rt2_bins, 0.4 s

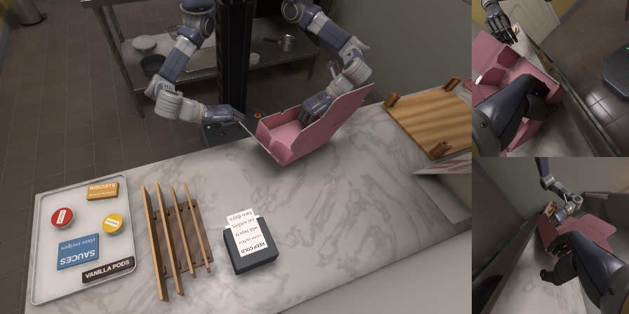R 519 -223 914, 28 37 -89, -12 93 35, 44, tips 15 17 124, 21 76 125, 4 76 125, -12 76 122, -28 78 109. L 510 88 855, 1 5 -100, 8 100 5, 4, tips 17 -37 124, 20 -59 124, 4 -55 122, -12 -57 120, -27 -57 109. Base. Camera 1029 -406 1567, -52 20 -83, 33 94 3

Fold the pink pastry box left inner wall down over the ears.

0 127 118 107 111 140 123 139 128 128 128 128 128 128 128 128 128 128 128 128 128 129 129 128 128 128 128 128 128 255 127 128 127 128 127 128 128 128 128 128 128 128 128 128 128 128 128 128
